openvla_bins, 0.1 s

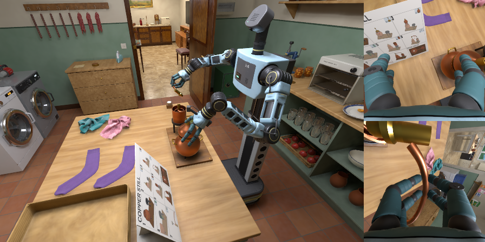R -62 -267 1274, -74 62 26, -62 -48 -62, 8, tips 18 -12 130, 19 12 130, -19 12 131, -19 -12 131. L 29 56 842, -58 62 53, 12 -57 81, 112, tips 19 74 127, 19 -73 127, -19 -73 127, -19 73 127. Base. Camera 867, -2 -82 -57

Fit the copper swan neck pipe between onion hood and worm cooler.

133 138 113 126 121 138 0 128 128 128 128 128 128 128 128 128 128 128 128 128 128 128 128 128 128 254 128 128 128 128 128 128 128 128 128 128 128 128 128 128 128
